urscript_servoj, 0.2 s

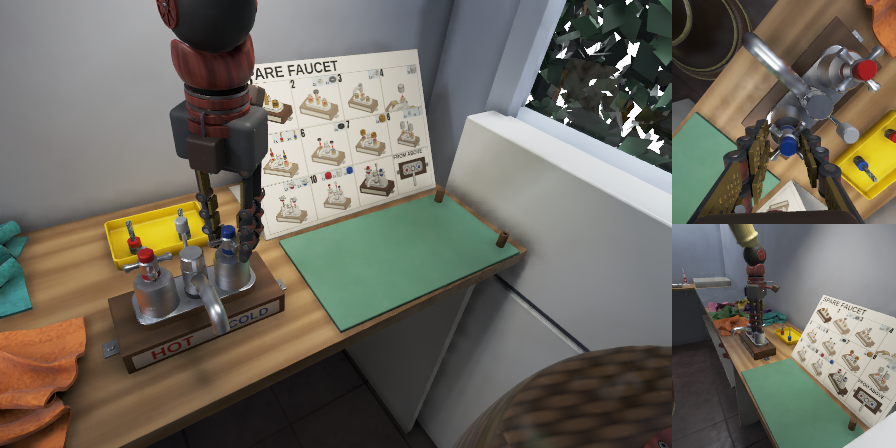R joints -33 17 39 93 -1 29 -123, 475 285 995, 1 0 -100, 41 91 1, 34. Torso joints 380. Camera 57 256 1350, 76 -20 -62, -19 -98 9
servoj([-0.5723, 0.3003, 0.6880, 1.6304, -0.0100, 0.5048, -2.1391])
rq_move(189)
set_torso([0.380])

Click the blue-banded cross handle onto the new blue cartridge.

servoj([-0.5731, 0.3039, 0.6864, 1.6267, -0.0102, 0.5086, -2.1382])
rq_move(154)
